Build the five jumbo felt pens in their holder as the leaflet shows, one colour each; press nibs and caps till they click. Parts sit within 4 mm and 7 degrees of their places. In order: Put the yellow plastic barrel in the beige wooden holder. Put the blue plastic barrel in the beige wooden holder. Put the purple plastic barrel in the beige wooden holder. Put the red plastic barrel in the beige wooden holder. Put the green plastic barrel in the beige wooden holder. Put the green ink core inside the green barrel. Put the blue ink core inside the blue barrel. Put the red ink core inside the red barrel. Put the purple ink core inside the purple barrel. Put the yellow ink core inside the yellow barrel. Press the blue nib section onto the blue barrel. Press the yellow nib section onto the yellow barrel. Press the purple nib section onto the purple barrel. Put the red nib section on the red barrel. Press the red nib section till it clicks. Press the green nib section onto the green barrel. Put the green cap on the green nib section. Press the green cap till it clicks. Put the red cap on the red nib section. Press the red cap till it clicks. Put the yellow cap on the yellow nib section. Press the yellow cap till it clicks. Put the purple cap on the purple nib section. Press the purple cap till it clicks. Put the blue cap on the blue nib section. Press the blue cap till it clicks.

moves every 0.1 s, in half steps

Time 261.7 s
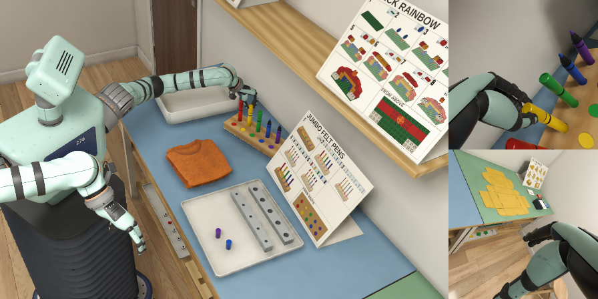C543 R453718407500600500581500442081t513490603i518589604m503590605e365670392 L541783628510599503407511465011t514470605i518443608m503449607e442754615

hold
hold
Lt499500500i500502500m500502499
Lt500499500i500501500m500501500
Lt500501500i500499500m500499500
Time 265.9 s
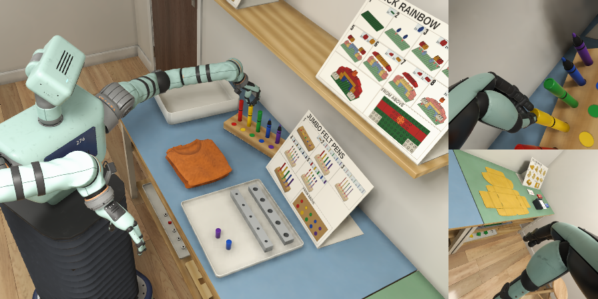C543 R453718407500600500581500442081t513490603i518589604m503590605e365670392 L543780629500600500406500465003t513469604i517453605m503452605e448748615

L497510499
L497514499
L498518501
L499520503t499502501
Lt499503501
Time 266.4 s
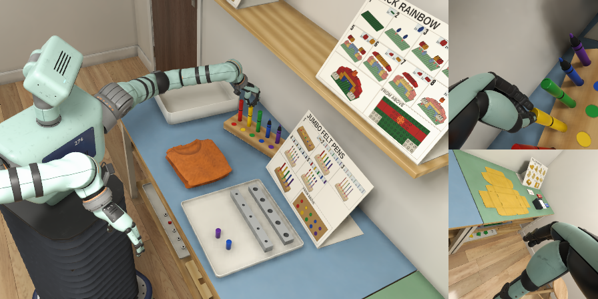C543 R452718406500600500581500442081t513490603i518589604m503590605e365670392 L542780628501600500406501465003t513468604i518452605m503452606e448749615

L499518507
Lt499504502
hold
L498516505t499508502i501497500m500497500
L498506505t499516501i501490500m500491500
L501496506t499519500i500489500m500491500
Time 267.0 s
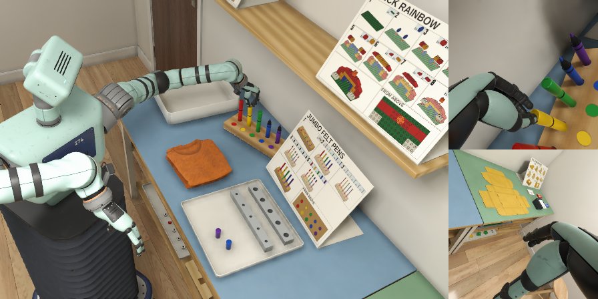C543 R453718407500600500581500442081t513490603i518589604m503590605e365670392 L542780628500600500406500465011t513472605i518449605m503449605e448748615

L500492504t499516499i500493500m500493500
Lt500507499
Lt500497500
L495494498t501494500
L497502499
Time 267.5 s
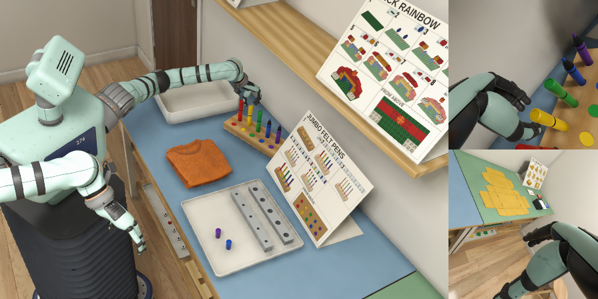C543 R453718407500600500581500442081t513490603i518589604m503590605e364670392 L542779629500600500406500465029t512484605i518442605m503442606e448748616

L499510498
L499514498
L498512501t500499500
L497504499
hold
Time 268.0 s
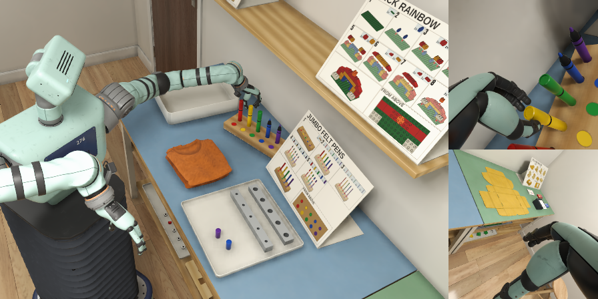C543 R453718407500600500581500442081t513490603i518589604m503590605e365670392 L543783629500600500406500465026t513480604i518442605m503442606e448750615

hold
hold
Lt500497500i500503500m500503500
Lt500495500i500506500m500506500
hold
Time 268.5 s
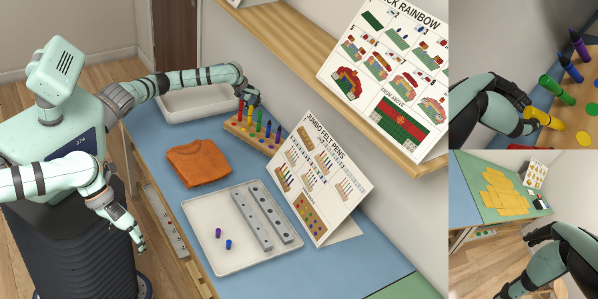C543 R453718407500600500581500442081t513490603i518589604m503590605e365670392 L543783628500600500406500465021t513478604i518444606m503444606e448750615

Lt500496500i500506500m500505500
Lt500496500
Lt500497499i499503499m500501499
Lt501493498i499505498m500502499
Lt501488496i499508497m500503498
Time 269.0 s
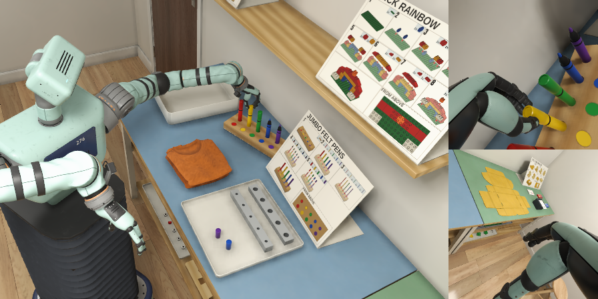C543 R453718407500600500581500442081t513490603i518589604m503590605e365670392 L543783628500600500406500465013t513474604i518448605m503449605e448750615

hold
Lt501488497i500509497m500503499
Lt501489497
hold
L497494502
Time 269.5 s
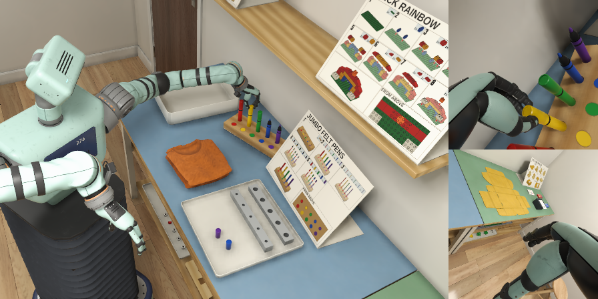C543 R453718407500600500581500442081t513490603i518589604m503590605e365670392 L543783628500600500406500465012t513473604i519448605m503450605e448750615

L497490502
L497486499
L497488499
L497492499
hold
hold
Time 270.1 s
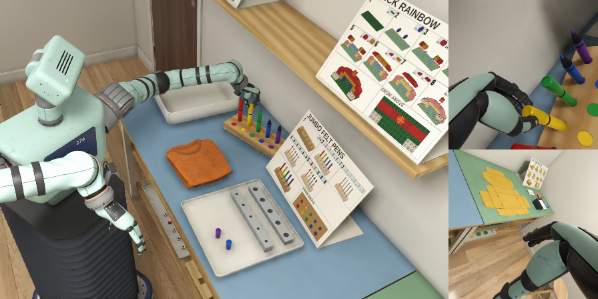C543 R453718407500600500581500442081t513490603i518589604m503590605e365670392 L543782629500600500406500465012t513473604i519448605m503450605e448749615

L497502499t501492498i499507498
L497506499t500497499i500502499m500501499
L497504499t500501500i500499500m500499500
L497500499t500501500i500499500m500498500
Lt500502500i500498500m500498500
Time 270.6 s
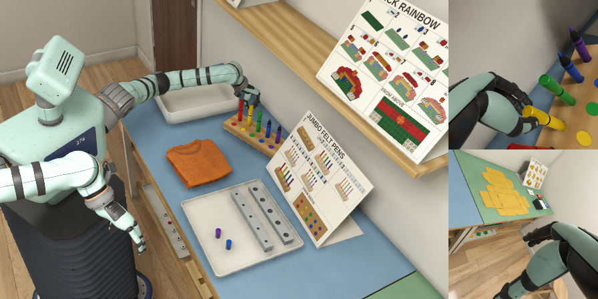C543 R453718407500600500581500442081t513490603i518589604m503590605e365670392 L543783629500600500406500465015t512475604i519447605m503449605e448750615

L497492499t500502500i500498500m500497500
L497478499t500506500i500494500m500493500
L495464496t500507500i500493500m500491501
L492456477500502500500i499494500
L486458455500506500500
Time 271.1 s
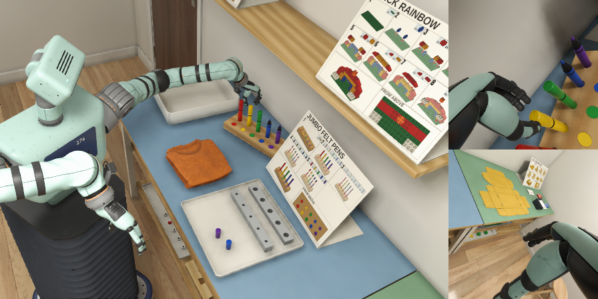C543 R453718407500600500581500442081t513490603i518589604m503590605e365670392 L542777626500600500406500466029t512482604i518439605m503440605e447747616

L482478430500508500500
L477502410498508501500m501499500
L474514404498508501500
L474516404498508501500
L477514410498514501500e497518495
